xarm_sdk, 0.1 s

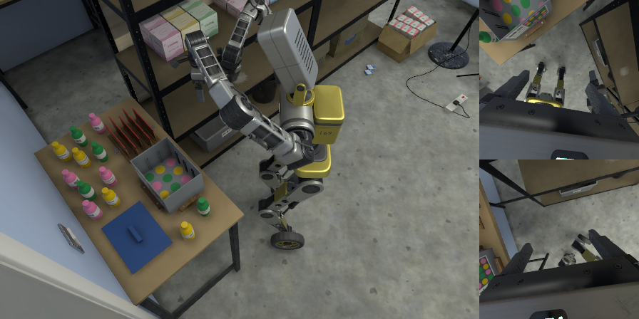R 344 -202 205, 18 -18 -97, -71 -71 0, 110. L 404 -24 370, 0 0 -100, 0 -100 0, 110. Base. Camera 204 861 1295, 4 -52 -85, -100 -5 -2
right.set_servo_cartesian([343.7, -202.1, 205.2, 179.9, -14.9, -45.0])
right.set_gripper_position(850)
left.set_servo_cartesian([403.7, -23.7, 369.7, 179.9, 0.0, 0.1])
left.set_gripper_position(850)
base.move(0.0, 0.0, 0.0)

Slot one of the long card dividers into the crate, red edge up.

right.set_servo_cartesian([343.4, -202.2, 205.3, 180.0, -14.9, -45.0])
left.set_servo_cartesian([403.3, -23.9, 369.8, 180.0, 0.0, 0.1])
base.move(20.9, 0.9, 5.1)
